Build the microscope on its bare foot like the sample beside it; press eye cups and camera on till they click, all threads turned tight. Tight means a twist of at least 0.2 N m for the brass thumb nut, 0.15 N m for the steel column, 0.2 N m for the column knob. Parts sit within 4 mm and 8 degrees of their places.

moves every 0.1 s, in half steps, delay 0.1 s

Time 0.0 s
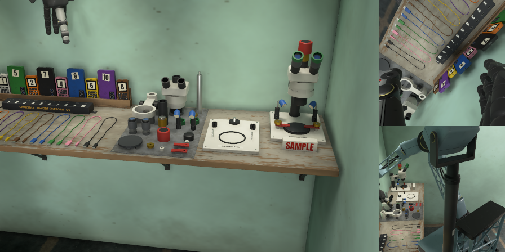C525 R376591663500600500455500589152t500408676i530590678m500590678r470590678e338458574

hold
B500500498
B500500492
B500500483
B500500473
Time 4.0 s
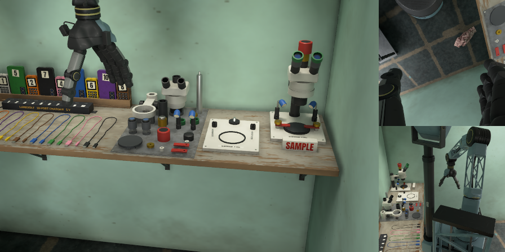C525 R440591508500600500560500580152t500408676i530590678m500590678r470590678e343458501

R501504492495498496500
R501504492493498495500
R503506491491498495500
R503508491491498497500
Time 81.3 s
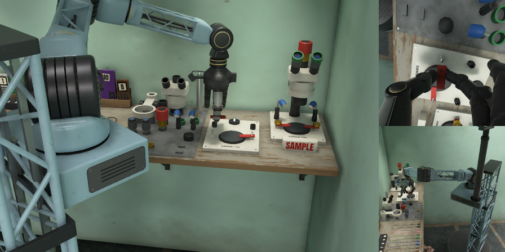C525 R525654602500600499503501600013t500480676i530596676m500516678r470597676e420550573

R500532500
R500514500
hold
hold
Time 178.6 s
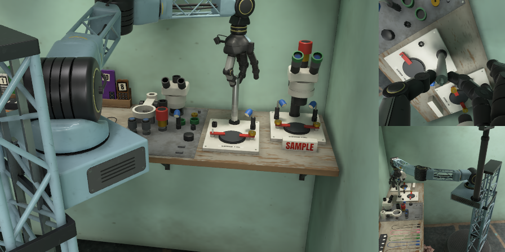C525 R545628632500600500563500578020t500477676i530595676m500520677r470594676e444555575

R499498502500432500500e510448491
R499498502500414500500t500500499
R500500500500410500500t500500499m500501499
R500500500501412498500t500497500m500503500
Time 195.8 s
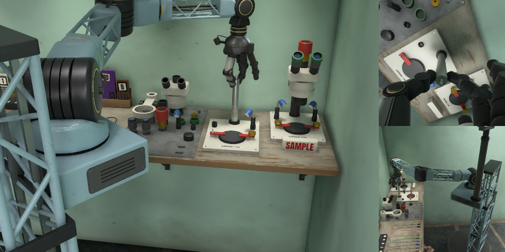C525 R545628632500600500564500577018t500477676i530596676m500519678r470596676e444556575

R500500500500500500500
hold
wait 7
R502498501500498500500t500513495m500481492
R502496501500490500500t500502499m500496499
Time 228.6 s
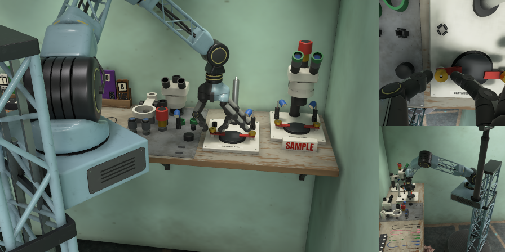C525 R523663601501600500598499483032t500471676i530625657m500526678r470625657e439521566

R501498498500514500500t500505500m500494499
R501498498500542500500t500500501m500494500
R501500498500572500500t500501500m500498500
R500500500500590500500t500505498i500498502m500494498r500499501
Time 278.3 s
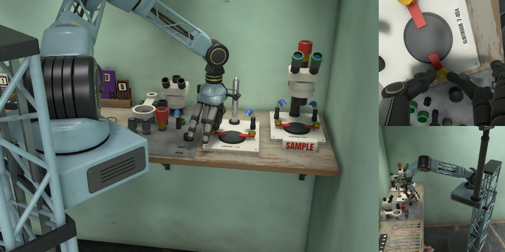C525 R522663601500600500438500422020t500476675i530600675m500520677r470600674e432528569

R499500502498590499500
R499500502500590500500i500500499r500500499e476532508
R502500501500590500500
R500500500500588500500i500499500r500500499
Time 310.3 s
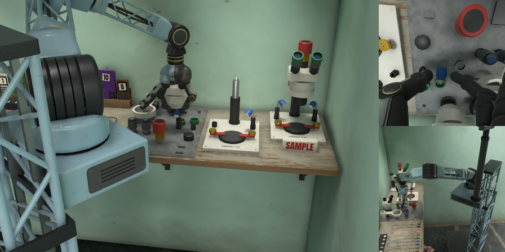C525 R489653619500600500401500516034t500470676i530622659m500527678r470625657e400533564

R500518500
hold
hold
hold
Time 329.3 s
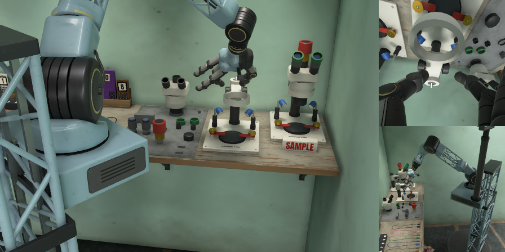C525 R538621608497585552400502492051t500462676i530620661m500536678r470624657e449494549

R413518487464428489500
R411528488464428482500i500503497
R409540488465428479500i500506495
R409562488470428476500
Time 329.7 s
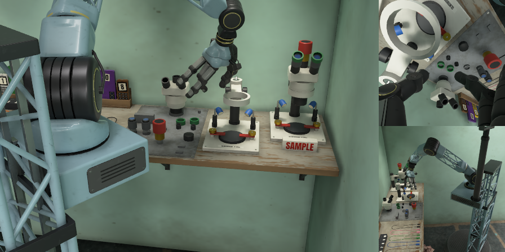C525 R519626605486596522419502441051t500462676i530618663m500536678r470624657e435498553

R413584487475432476500i500505496
R430606487480446478500i500503497
R448616491488460481500
R470612495493476489500
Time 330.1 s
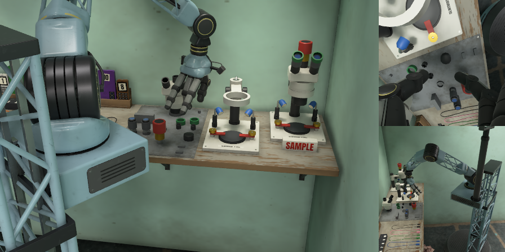C525 R503643603496600502451500413051t500462676i530624658m500536678r470624657e422508558

R484596496496488494500e488560532
R494570498499496497500e497546525
R496546499
R500520500
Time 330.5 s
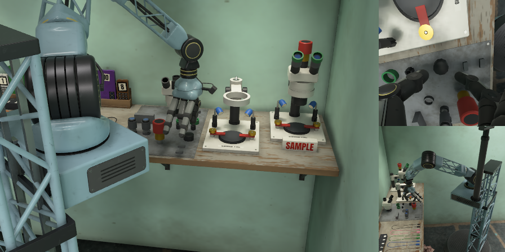C525 R500660602500600499459500409051t500462676i530625657m500536678r470624657e420516563

hold
hold
R498500499
hold
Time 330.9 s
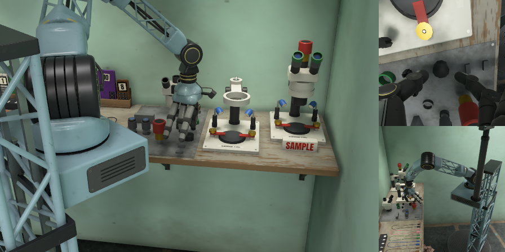C525 R500663602500600500459500409051t500462676i530625657m500536678r470624657e421518563

hold
R500516500
R500532500
R500540500
R500534500
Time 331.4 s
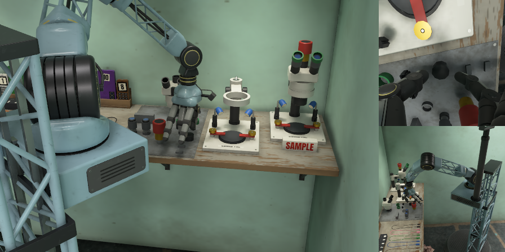C525 R500667602500600500459500409051t500462676i530625657m500536678r470624657e422521565

R501520498
hold
hold
hold
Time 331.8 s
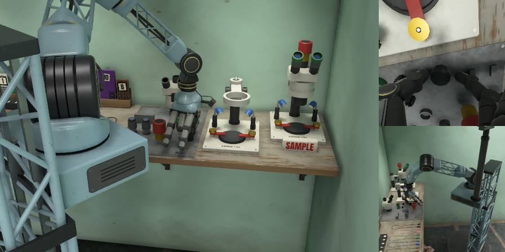C525 R500670602500600500459500409051t500462676i530625657m500536678r470624657e423523566

hold
Rt500503500m500496500
Rt500505500m500495500
Rm500495500
Rt500505500m500495500
Rt500505500m500495500
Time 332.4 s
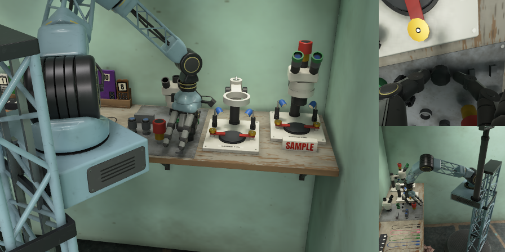C525 R500670602500600500459500409041t500466676i530625657m500531678r470624657e423523566

Rt500505500m500495500
Rt500505500m500495500
Rt500502499i500499501m500495498
Rt500507498i500494505m500487496r500495505
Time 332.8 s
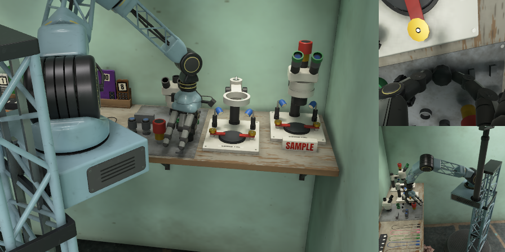C525 R500670602500600500459500409036t500470676i530625657m500529679r470624657e423522566

Rt500511496i500493506m500480493r500493506
R500492500t500513496i500492506m500480493r500493506
R500474500t500514496i500492506m500480493r500490508
R502444501i500492506r500493505
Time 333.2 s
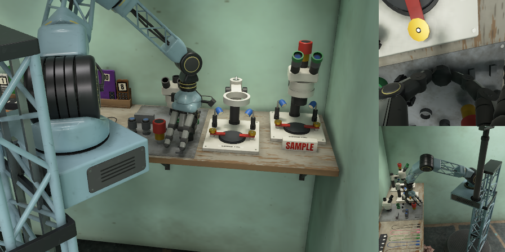C525 R500669602500600500459500409033t500470675i530616664m500527678r470614666e422521565

R506410502500498500500i500492505
R511384506500494500500t500513496i500492505m500479493r500497502
R516372510500488500500i500492505r500496502
R528370517500480500500i500492505r500496502
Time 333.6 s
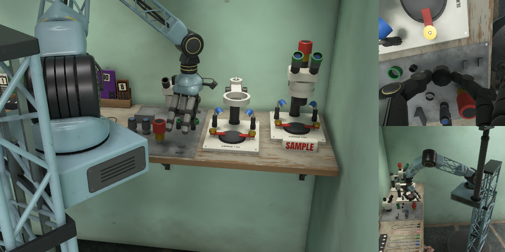C525 R501651603501600500461501408033t500471675i530607670m500527678r470609669e420513561

R540374525497472501500i500492505r500496502
R555382535497460501500i500493504r500495503
R571396545499448502500r500494503
R588414556500438500500e575492500
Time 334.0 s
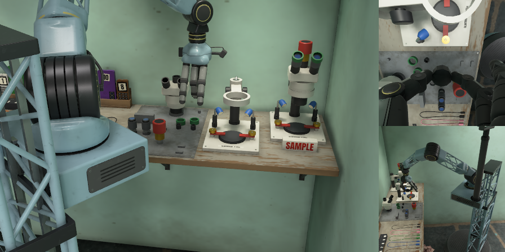C525 R512624610500600500488500401033t500471675i530598675m500527678r470602673e427499554

R600434564500430500500e589510512
R604452570500422500500r500496501e603524516
R608464572502420501500e615532517
R604484564502424501500r500496501e611544517
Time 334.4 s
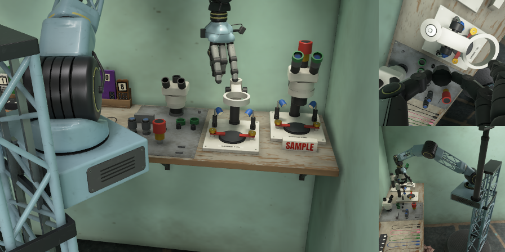C525 R529613621500600499533499406033t500471675i530597676m500527678r470597675e441502555

R590506557502436501500
R560524541502454501500
R530532522504476501500
R508526507
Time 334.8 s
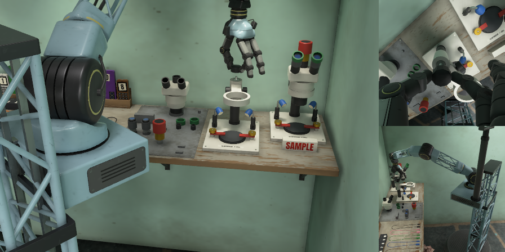C525 R545615631500600498567499426033t500471675i530597676m500527678r470594676e461511559

R498516499
hold
hold
hold
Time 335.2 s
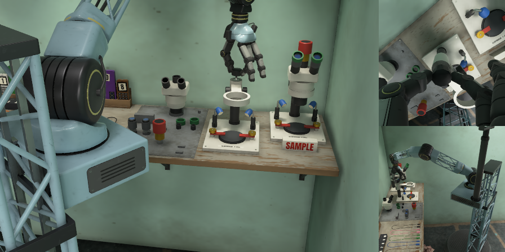C525 R546617631499600500568500427033t500471675i530597676m500527678r470594676e462513559

hold
R499502504501500498500
R498502506
R499506504
R500508500
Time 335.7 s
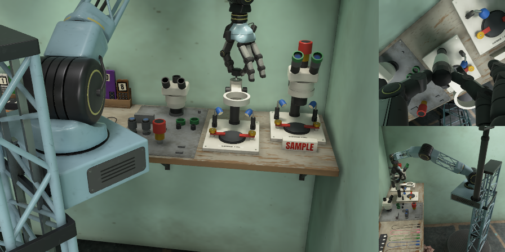C525 R545618632500600500568500427033t500471675i530597676m500527678r470594676e462513560

R501510498
R500510500
R500512500
R500512500
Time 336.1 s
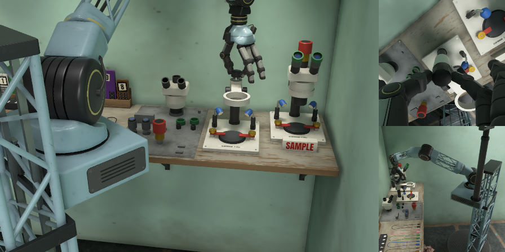C525 R545620632500600500568500427033t500471675i530597676m500527678r470594676e462514560

hold
hold
hold
hold
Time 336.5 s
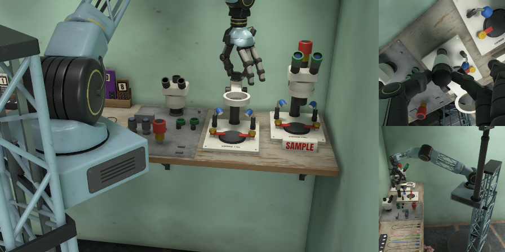C525 R545621632500600500568500427033t500471675i530597676m500527678r470594676e462515560

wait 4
R500500500500536500500t500515495m500477492
R500500500500574500500t500517495m500474491
R499500502500596500500
R500500500500596500500
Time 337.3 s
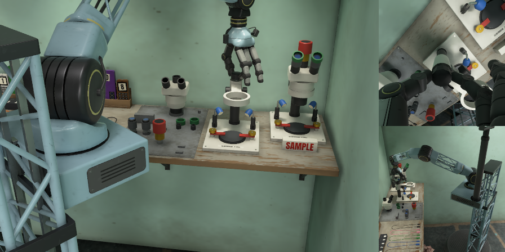C525 R545621632501600500549499413033t500471675i530597676m500527678r470594676e460516561

R500498500500594500500
R500500500500594500500
R499500502500594500500
R497498501501594498500
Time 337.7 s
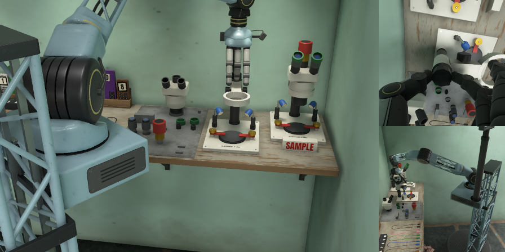C525 R545621632500600499477499403033t500471675i530597676m500527678r470594676e456522565

R497500501501592498500
R497500501502592501500
R499500502502592501500e484528513
R499500502500590500500
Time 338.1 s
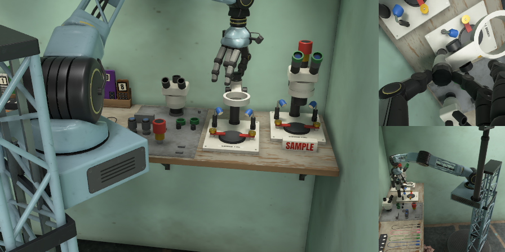C525 R545621632500600500423500436033t500471676i530597676m500527678r470594676e453526567

R499498502501590498500
R499500502501590498500
R499498502500592500500
R499500504500590500500
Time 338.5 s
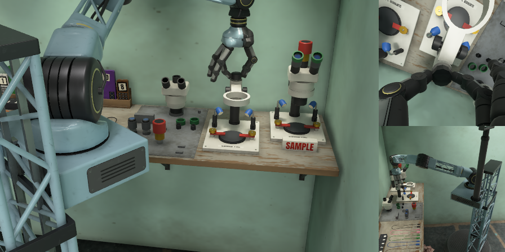C525 R545621632501600500401501486033t500471676i530597676m500527678r470594676e450530569

R499500504500590500500
R499498504501590498500
R500500504501592498500
R501500503503592499500
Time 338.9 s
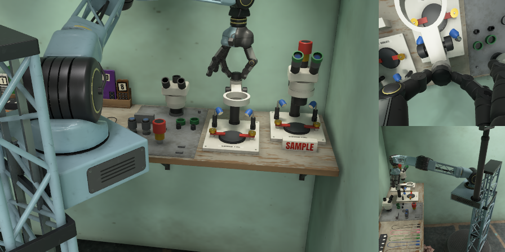C525 R545621632501600499416501555032t500470676i530597676m500526678r470594676e448535571

R500500504502592501500
R500498504500590500500
R500500504500590500500
R501500503501590498500
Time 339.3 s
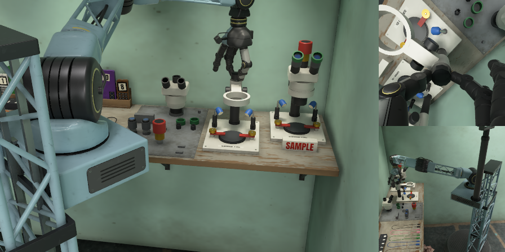C525 R545621632500600500458500591032t500470676i530597676m500525678r470594676e448538572

R501500503500592500500
R501500503500592500500
R502500501500590500500e491550512
R502500501503588499500e486570516
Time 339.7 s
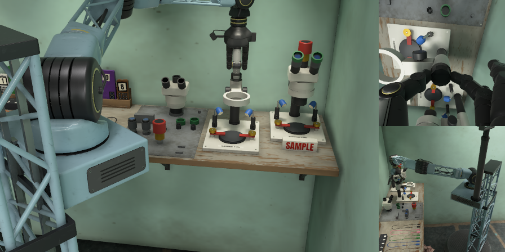C525 R545621632501600499528500596032t500469676i530597676m500525678r470594676e446544573

R501500503500572500500
R502500501500540500500
Rt500519493m500477491
hold
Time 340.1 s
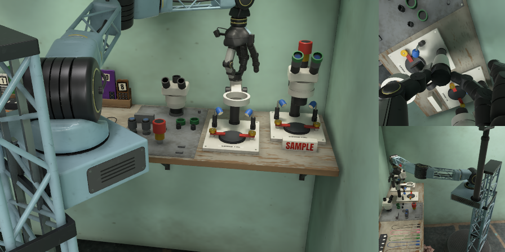C525 R545621632501600499564500577032t500469676i530597676m500525678r470594676e445551575

hold
R500500500500500500500
hold
hold
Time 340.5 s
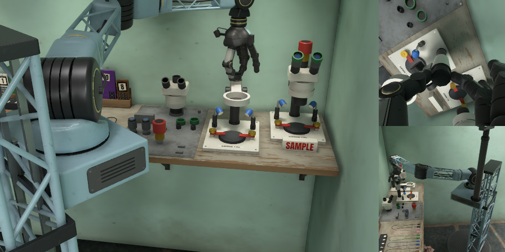C525 R545621632501600500564500577032t500469676i530597676m500525678r470594676e445551575

hold
R500500500500500500500
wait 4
R500500500500496500500t500509497m500488496
R501498503499488502500t500499500m500499500
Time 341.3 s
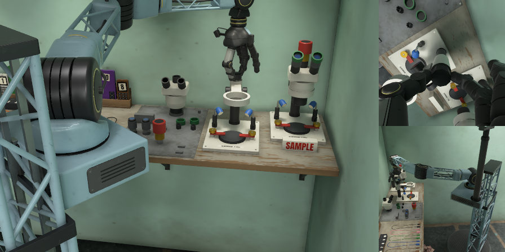C525 R545621632501600500565499576032t500469676i530597676m500525678r470594676e444551575

R501498503499460502500m500501500e508478495
R499500502499432502500
R498498499500414500500t500501500m500501500
R503500499500410500500t500500499i500502499m500502500r500502499
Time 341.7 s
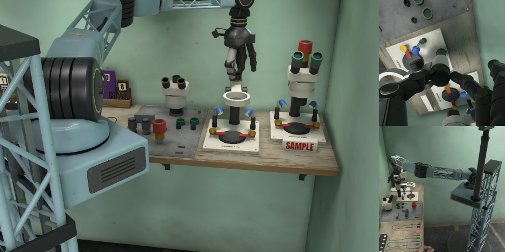C525 R545621633500600500538500593037t500466676i530597676m500527678r470594676e445547574

R503500499500410500500t500497500i500503498m500505500r500504498
R503500499500410500500t500497499i500503498
R501500498500410500500m500503500
R501500498500412500500t500499500i500507496m500502500r500507497
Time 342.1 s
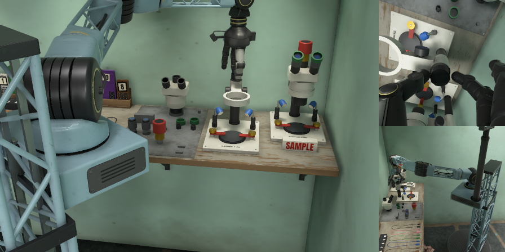C525 R545621633501600500484500599043t500464676i530599674m500531678r470597674e446545573

R501500498500412500500t500501500i500514491r500517491
R498498499500412500500i500518488r500516491
R498498499500412500500i500516489m500501500r500515490e501490498
R501498498500412500500i500512492r500512491
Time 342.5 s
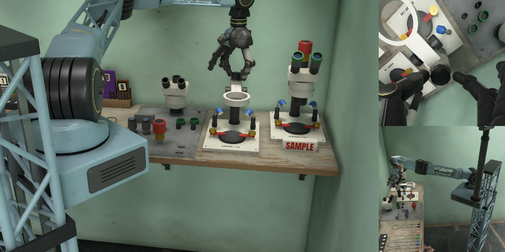C525 R545621633500600500424500565045t500464676i530615665m500532678r470613666e446541572

R501502498498412499500i500507495r500509493
R501500498500412500500r500506495
R499500497500412500500i500501499
R501498498500412500500i500501499
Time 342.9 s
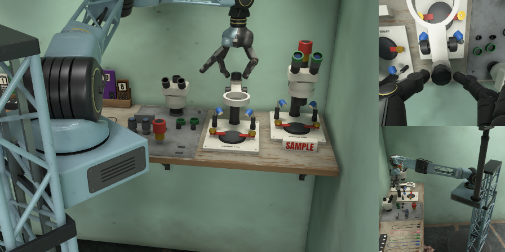C525 R545621632500600500400500509046t500464676i530624658m500533678r470624658e447538572

R501500498500412500500
R500500500500412500500
R500498500500410500500
R500498500500410500500
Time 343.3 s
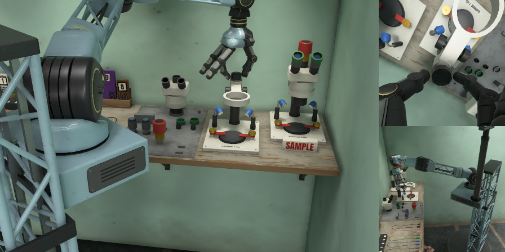C525 R545621632500600500413500450046t500464676i530624657m500533678r470624657e449534570

R501498498500410500500
R501500498500408500500
R503498499500408500500
R500500500500408500500
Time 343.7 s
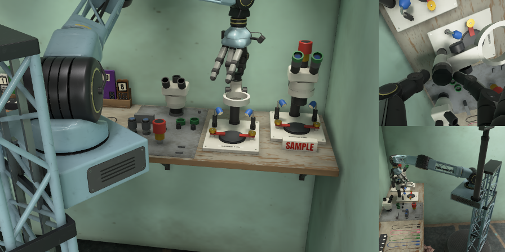C525 R545621632501600500461500408046t500464676i530624657m500533678r470624657e451530569

R501500498500408500500e507486494
R500498500500408500500
R500500500500410500500
R502500501500410500500
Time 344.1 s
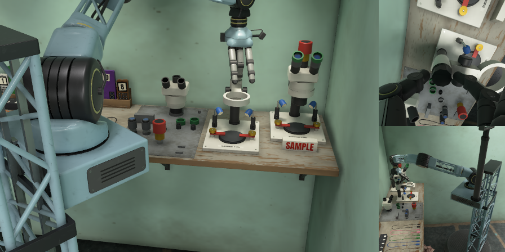C525 R545621632501600500516500401046t500464676i530624657m500533678r470624657e452528568

R501500498500408500500
R503498499500408500500
R500500500500408500500
R499500502500408500500
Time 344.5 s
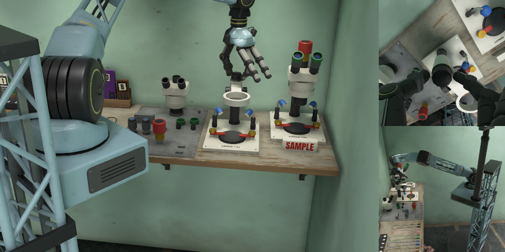C525 R546621632501600500572499431046t500464676i530624657m500533678r470624657e455524566

R500498500500412500500
R501498498500438500500
R500498500500472500500
R500500500
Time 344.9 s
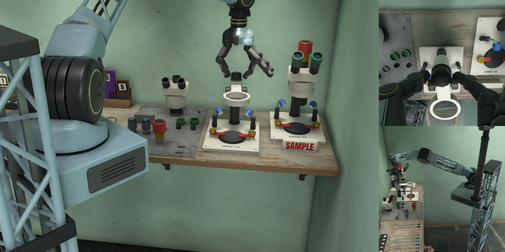C525 R546621632501600500598499481046t500464676i530624657m500533678r470624657e458520564

R500500500
hold
Rt500502500m500497500
R500500500500502500500t500504500m500495500
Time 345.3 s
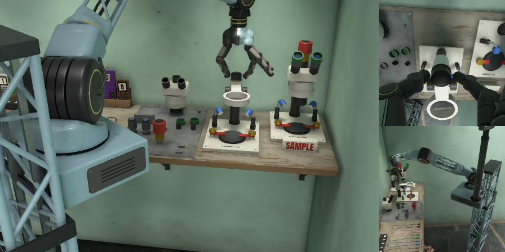C525 R546621632501600500599499483046t500464676i530624657m500533678r470624657e458520564

R501500498500504500500t500504500m500495500
R501500498500508500500t500504500m500495500
R501500498500522500500t500504500m500495500
R500500500500552500500t500499500m500495500
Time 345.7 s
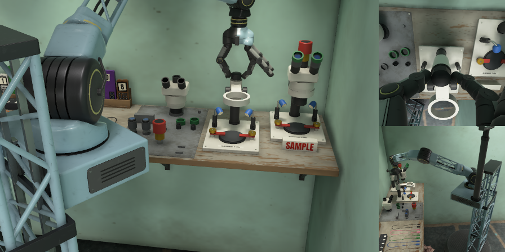C525 R546621632501600500598499481037t500467676i530624657m500528678r470624657e458520564

R500500500500580500500t500504499i500499501m500492498r500499501e483522513
R498500499500592500500t500511497i500495505m500483494r500494505e474534518
R498502499500592500500t500518494i500493506m500474489r500493506
R498500499500592500500i500491507r500492506
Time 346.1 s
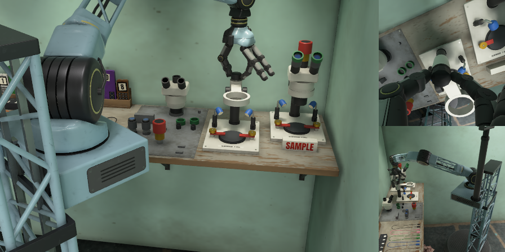C525 R546621632501600499579499438034t500468676i530623658m500526678r470623659e455524566

R498498499500592500500t500517495i500491507m500474490r500492506
R498498499500592500500i500494504r500492506
R498498499500590500500i500497502r500492505
R497498501503590499500r500492505
